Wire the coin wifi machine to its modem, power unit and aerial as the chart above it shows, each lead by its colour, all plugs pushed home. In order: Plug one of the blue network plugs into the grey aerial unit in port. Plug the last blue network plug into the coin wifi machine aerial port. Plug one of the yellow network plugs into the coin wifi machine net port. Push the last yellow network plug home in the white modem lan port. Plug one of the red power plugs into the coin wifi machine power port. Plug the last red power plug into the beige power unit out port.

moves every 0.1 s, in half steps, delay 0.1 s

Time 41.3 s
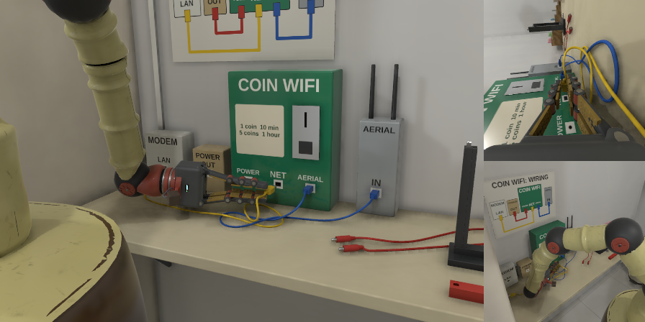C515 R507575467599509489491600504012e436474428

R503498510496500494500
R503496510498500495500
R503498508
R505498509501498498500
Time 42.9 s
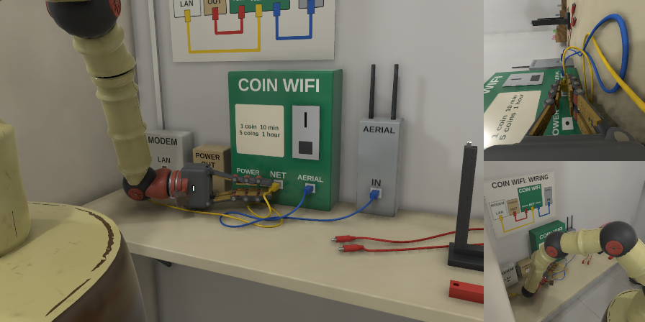C515 R510575472599504489496600501012e438480430

R514496519
R514496519
R513496516
R512496513
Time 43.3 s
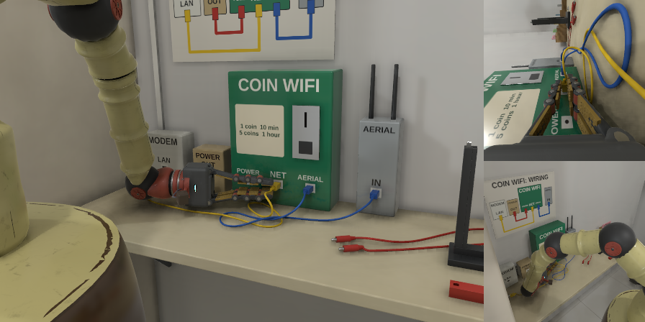C515 R510575474599504488496600501012e438481431

R511496511
hold
hold
R504494501500498500500
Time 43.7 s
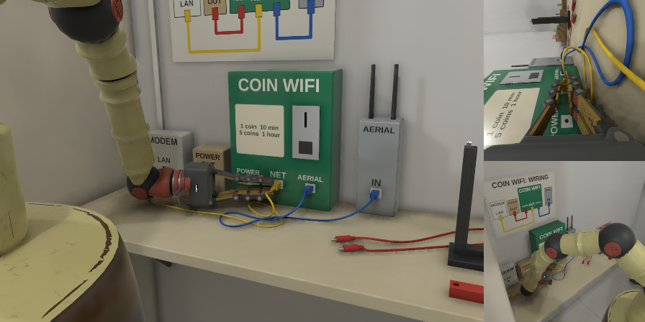C515 R511575474599503487497600501012e439482431

R500494494500500500500
R499494491
hold
hold
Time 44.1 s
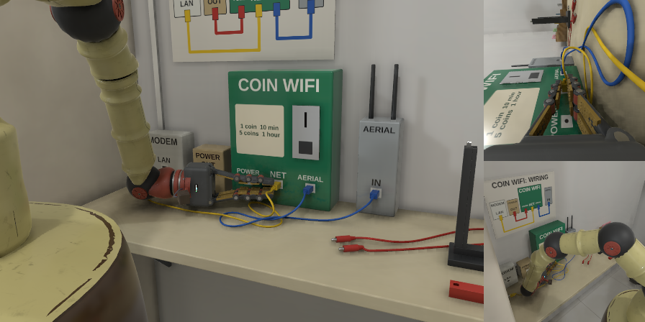C515 R511575474599503488497600500012e438481431

R499494491500502500514
R499496491501502498510
hold
hold
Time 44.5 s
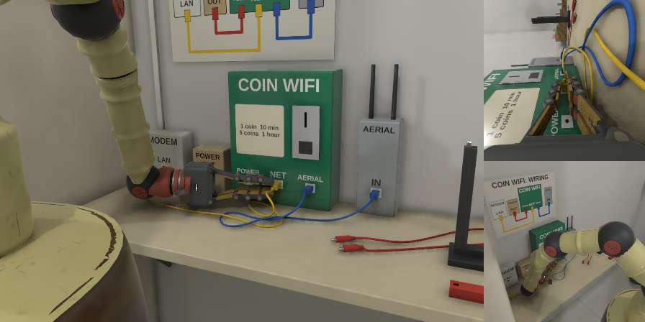C515 R511575474599504488496600500012e438480431

R500496496
hold
R487496501
R460492503
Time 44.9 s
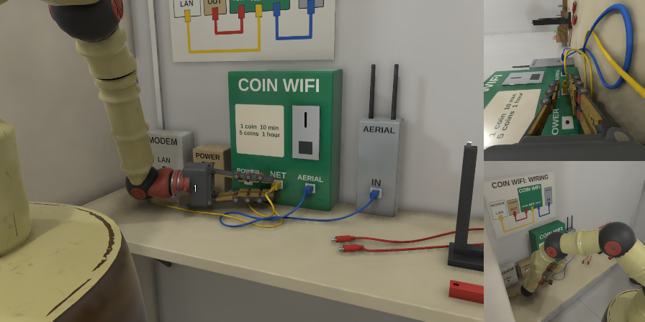C515 R510575473599503487497600500022e438481431

R441482507499498513500
R444470512496494533500
R454462514493490549500
R458468513494488558500
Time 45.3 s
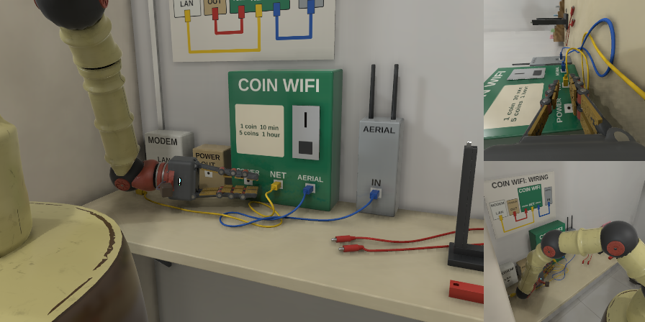C515 R500573475599512489488599499022e432473429

R458478513493486560511
R456482519493484560500
R455484521493482560500
R452484522495480561500
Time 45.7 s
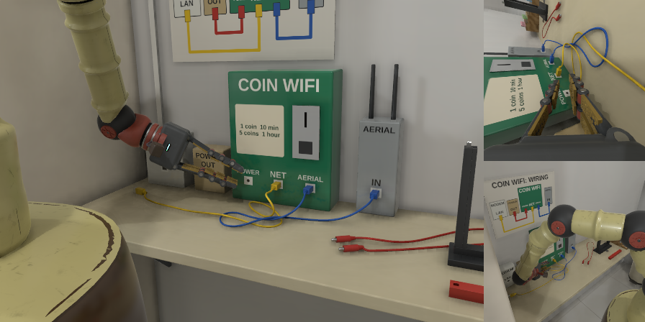C515 R490568479584554498446584489022e432442417

R449486520496478559500
R444486523496476559500
R438486527497474557500
R432486531497470555500
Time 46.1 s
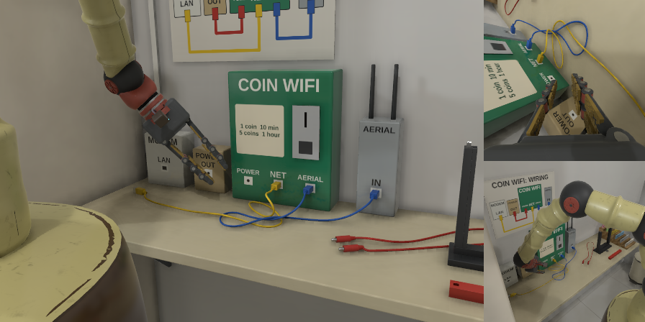C515 R480566483560580506423559478033e435430411

R426486533498466553500
R421488535501464550500
R419490536505464547500
R416492538506462543500
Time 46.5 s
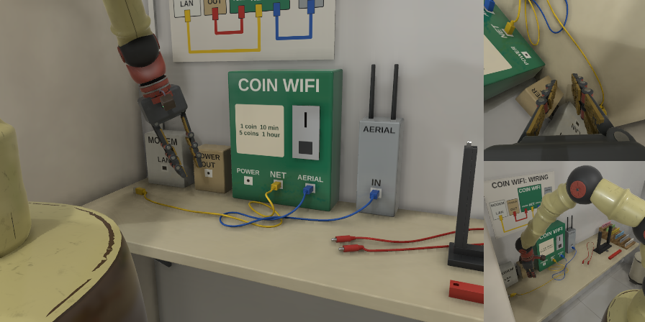C515 R464564490525596514414529458033e439421408

R415496539509460542500
R415500539512460541500
R421504537516460541500
R431506533519462538500
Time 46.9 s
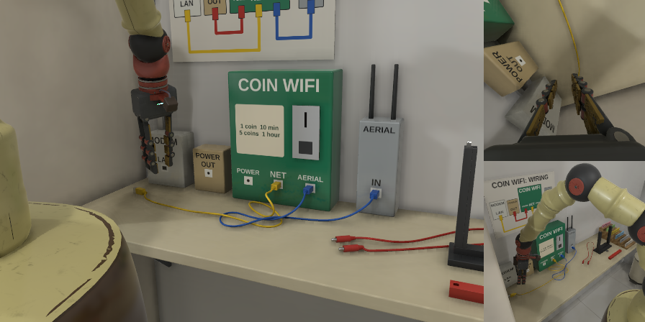C515 R444565499488597522425506434033e443423411

R447510524520468536500
R468514515517476528500
R484514509513484520500
R495508502
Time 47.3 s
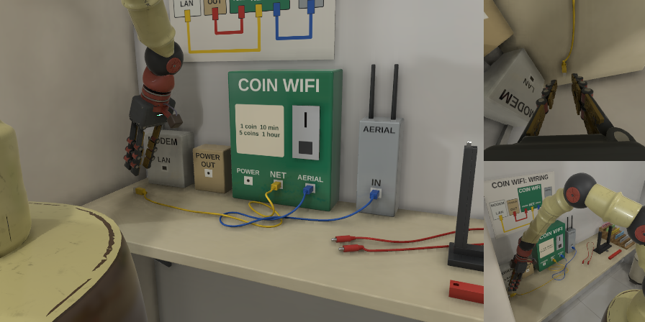C515 R434568504463589528439500421033e447431413

R500500500505498504500
hold
hold
R506504496497502497500
